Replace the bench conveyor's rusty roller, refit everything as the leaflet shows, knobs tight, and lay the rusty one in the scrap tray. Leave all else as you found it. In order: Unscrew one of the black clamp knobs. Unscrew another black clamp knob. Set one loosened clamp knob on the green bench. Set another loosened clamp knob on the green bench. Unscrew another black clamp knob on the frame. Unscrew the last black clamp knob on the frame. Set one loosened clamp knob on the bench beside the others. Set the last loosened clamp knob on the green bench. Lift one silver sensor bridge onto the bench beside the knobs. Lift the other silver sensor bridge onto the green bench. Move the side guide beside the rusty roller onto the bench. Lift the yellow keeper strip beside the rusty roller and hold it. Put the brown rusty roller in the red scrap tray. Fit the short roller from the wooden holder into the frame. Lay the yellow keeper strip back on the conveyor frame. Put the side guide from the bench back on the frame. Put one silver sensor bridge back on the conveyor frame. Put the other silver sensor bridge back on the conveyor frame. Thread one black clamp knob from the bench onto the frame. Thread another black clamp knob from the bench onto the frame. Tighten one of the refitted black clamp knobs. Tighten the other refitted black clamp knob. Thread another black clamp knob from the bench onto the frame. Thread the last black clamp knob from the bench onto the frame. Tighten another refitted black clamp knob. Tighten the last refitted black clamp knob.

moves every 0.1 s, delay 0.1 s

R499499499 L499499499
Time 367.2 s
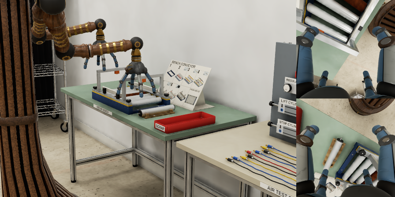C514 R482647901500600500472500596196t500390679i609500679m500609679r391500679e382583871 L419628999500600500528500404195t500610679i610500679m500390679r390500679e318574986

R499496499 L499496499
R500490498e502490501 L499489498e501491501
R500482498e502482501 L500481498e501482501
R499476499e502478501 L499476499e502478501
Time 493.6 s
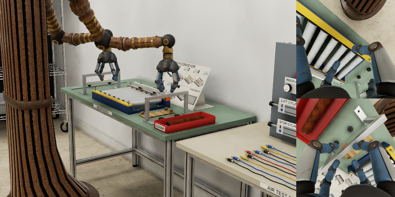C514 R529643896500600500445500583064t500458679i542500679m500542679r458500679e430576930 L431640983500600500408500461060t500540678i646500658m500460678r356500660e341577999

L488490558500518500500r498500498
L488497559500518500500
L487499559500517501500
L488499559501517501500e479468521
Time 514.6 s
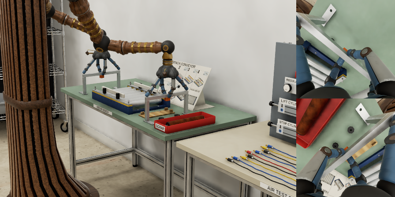C514 R528652896500600500445500583015t500483679i645500659m500517679r356500659e429579927 L414651999500600500444500583017t500519679i646500657m500483680r354500657e319536999

Ri491500507r508500506 Lt500478484i493500506m500535474r507500506
R499495499i492500506e504494504 L499495499t500469477i492500506m500545462r508500506
R499488499r508500506 L499489499t500470479i492500506m500544464r508500506
R500478499i492500506 L500480499t500471479i492500506r508500506
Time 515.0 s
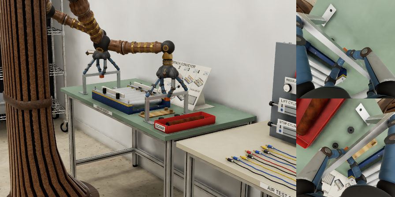C514 R528651896500600500444500583013t500484678i642500661m500517679r358500660e429579928 L414651999500600500444500583013t500518678i642500661m500485678r358500661e319536999

R500469498 L499472498e500485505
R500459498 L499462498i492500506r508500506e498480506
R499454500 L501456498e498478506
R493457509 L504455493e502478506
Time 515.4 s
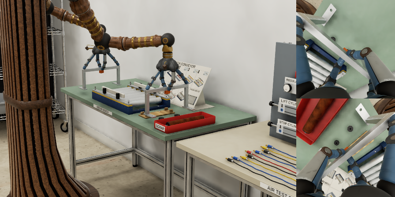C514 R528636896501600500444500583013t500484678i642500661m500517679r358500660e431574932 L413637999500600500444500583013t500518678i641500662m500485678r359500662e315527999

R486463519 L508459486e507479506
R479477530 L515472475
R474491537e471493515 L523486465
R472497540e467493514 L526494460
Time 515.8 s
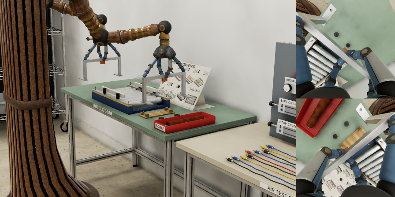C514 R523623905501600500445501583013t500484678i642500661m500517679r358500660e425571937 L417623999500600500444500583013t500518678i641500662m500485678r359500662e317521999

R472497541e467494512 L526495460
R471498540e468494510 L526496460
R471497539e469493509 L526496459
R472496539e471492508 L525496460
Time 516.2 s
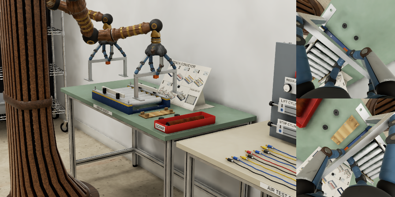C514 R509622926501600500445501583013t500484678i642500661m500517679r358500660e404568943 L431622999500600500444500583013t500518678i641500662m500485678r359500662e334524999

R472497539e473491507 L524496462
R474497536e475491506 L522496465
R477498532e479492505 L520498468
R481502525e485495503 L515502474
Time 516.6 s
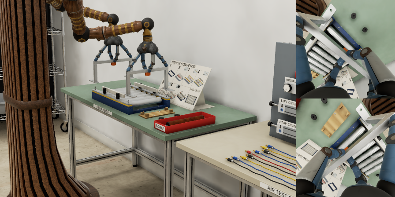C514 R497622943501600500445501583013t500484678i642500661m500517679r358500660e392565946 L441621999500600500444500583013t500518678i641500662m500485678r359500662e348526999

R486506518e490498501 L511506481
R492509510e496500500 L506508490
R497509503e500502499 L502508496
R499505498e503501499 L499505499
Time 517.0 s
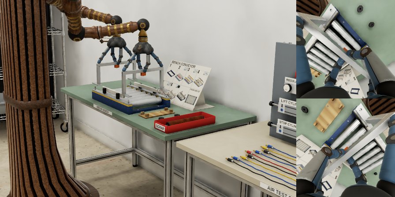C514 R492625951500600500445501583013t500484678i642500661m500517679r358500660e388565945 L446624999500600500444500583013t500518678i641500662m500485678r359500662e352529999

hold
hold
hold
hold
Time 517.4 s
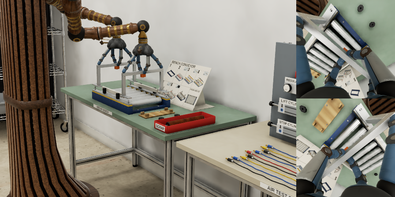C514 R492626951500600500445500583013t500484678i642500661m500517679r358500660e388565945 L445626999500600500444500583013t500518678i641500662m500485678r359500662e352530999

R500502499 L501501497
R500505499 L502505495
R499504498 L501504496
R499502498 L500502498
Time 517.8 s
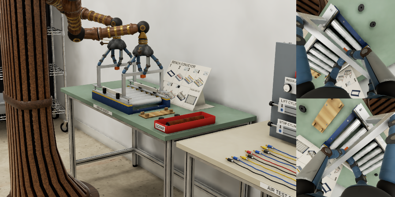C514 R492628951500600500445500583013t500484678i642500661m500517679r358500660e388566944 L446628999500600499444500583013t500518678i641500662m500485678r359500662e353531999

R499502499 L499501499
R499502499 L499501498
R500502498 L500501498
R500502498 L500502498
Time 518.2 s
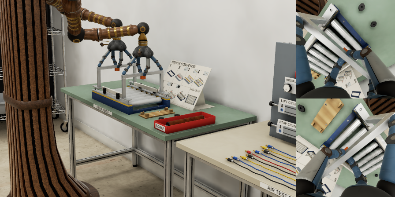C514 R492630951500600500445500583013t500484678i642500661m500517679r358500660e387567944 L446629999500600500444500583013t500518678i641500662m500485678r359500662e353532999

hold
hold
hold
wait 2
R499498498
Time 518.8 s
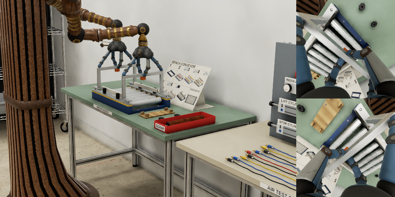C514 R492631951500600500445500583013t500484678i642500661m500517679r358500660e387567943 L446630999500600500444500583013t500518678i641500662m500485678r359500662e353533999

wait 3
R499499503498500500500 L503500496501500502500
R498501506496500500500 L507502494502500503500
R499506504 L506505495501500502500
R500508500 L501507498
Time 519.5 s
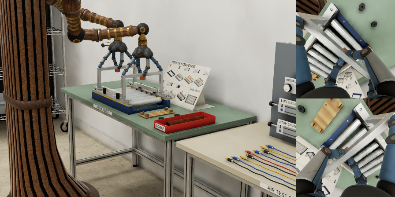C514 R491632953500600496445504583013t500485678i642501661m500517679r358500660e387567943 L448632999497600501444497583013t500517677i641500662m500485678r360500662e358533999

R500505496502500500500 L496505500500500499500
R499501493503500500500e502499501 L494501502499500497500
R500501493503500500500e503499502 L494501502499500497500
R501500495502500500500 L496500502499500498500
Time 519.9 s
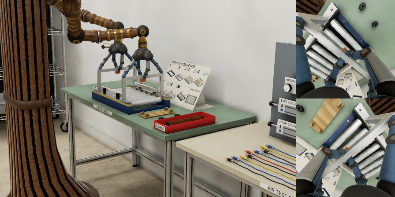C514 R492634951501600498445502583013t500485678i642500661m500517679r358500660e387568943 L447634999499600500444499583013t500517677i640500662m500485678r360500662e355534999

R501499496 L498499500
R500499497
hold
hold
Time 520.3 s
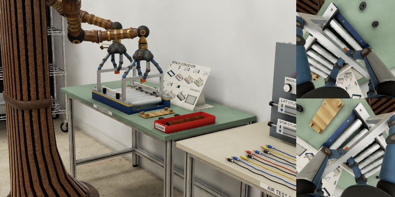C514 R492635951500600500445500583013t500485678i642500661m500517679r358500660e387568943 L446634999500600499444501583013t500517677i640500662m500485678r360500662e353535999

R499500498t500524484i495500504m500465474r505500504 L499500499t500478485i495500504m499535474r505500504
Rt500509496i498500502m500487493r502500502 Lt500492496i498500502m500513493r502500502
Rt500499500i499500500m500501500r501500500 Lt500501500i499500500m500499500r501500500
Rt500499500i499500500m500501500r501500500 Lt500501500i499500500m500499500r501500500
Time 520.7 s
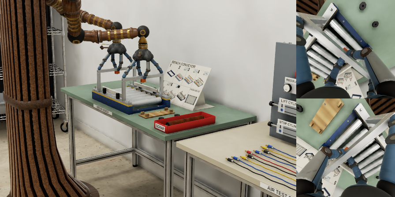C514 R492635951500600500445501583015t500484679i642500661m500518679r358500660e388568943 L446634999500600499444501583014t500518678i641500662m500484679r359500662e353535999

Rt500498499i499500500m500501499 L500500498t500501499m500498499
R500498499t500498499i499500501m500502499 L500498498t500501499m500498499
R500488499t500495499i501500500m500505499r502500502 L500491498t500505500i498500502m500493500r502500502
R501477496t500489500i502500499m500512500r499500500 L499482499t500513500i503500499m500487500r497500499e501489503
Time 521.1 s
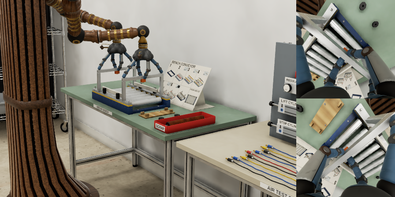C514 R492634951500600499445501583020t500481678i642500660m500520678r358500660e388568943 L446634999500600499444501583020t500521678i640500661m500482678r360500661e353535999

R507474487t500485500i503500498m500515500 L497475502t500521500i504500498m500483500r496500497e498484505
R515478476t500482501i502500498m500517501r497500498 L493474507t500521500i505500496m500481500r495500496e492485506
R521487466t500482501m500518501r497500498 L487483517t500518501m500481501e484489506
R526496461t500485500m500516500 L482493526t500511501i502500498m500484501e476492506
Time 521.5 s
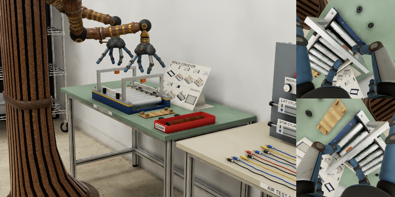C514 R497624943501600500445501583054t500463679i645500658m500536679r356500659e391566945 L444624999501600500444501583060t500543678i644500660m500463678r356500659e351529999

R528501460500501500500e534504497 L479498530t500504501i504500496e474494505
R529502460500502500500e536503496 L479500530i504500496
R531505463500505500500t500498500e538502495 L481501530500498500500
R534509467500507500500e539500495 L483503531500497500500i504500496
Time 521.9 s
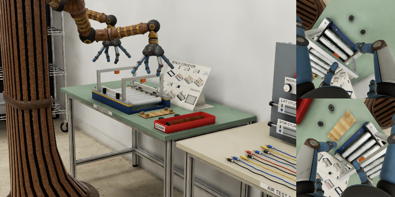C514 R509624926500600500447500585079t500451678i645500658m500549678r354500658e405568943 L435624999501600499444501583080t500550679i643500660m500451679r355500658e339526999

R536511470500509499500e540498494 L488507532500494501500
R537513471500510499500e540497492 L494511532501491501500
R537513472500510499500e540497491 L499514530501489500500
R537513473500510499500e540496490 L503515527501488500500
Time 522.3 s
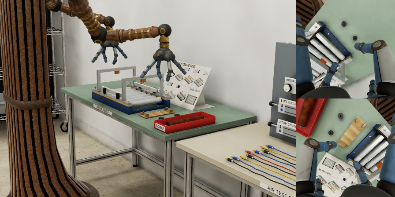C514 R526630913499600500459500591080t500450679i645500658m500550678r354500658e424567940 L431628999500600499435500576080t500550679i643500660m500450679r355500658e332526999

R534512475500510499500e537495489 L504514524501488500500
R531510477500509499500 L503512522501489500500
R526508481501507498500 L502511518501491500500
R520506485501506498500 L502509514501493499500
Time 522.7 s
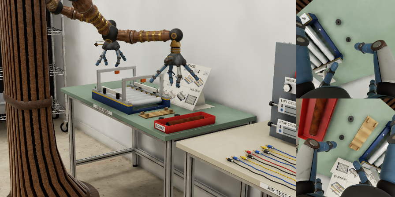C514 R541635902499600500472500596080t500450679i645500658m500550678r354500658e441565935 L432635999499600499423500563080t500550679i643500660m500450679r355500658e333530999

R510503491 L501504508501496499500
hold
hold
hold
